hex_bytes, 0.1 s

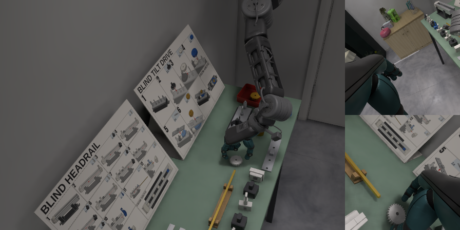R 137 943 823, 0 100 0, -100 0 8, 33, tips 15 13 124, 15 80 125, 7 44 74, -10 40 66. L 527 680 911, 0 100 0, 25 0 97, 96, tips 15 12 123, 21 -106 124, 4 -106 125, -13 -107 122. Camera 1796, -5 67 74, 100 8 0

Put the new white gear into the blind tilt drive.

7FF7F8837800800800B6680284F8007FD7B4800800800800800800800800800800800800800000800800800800800800800800800800800800
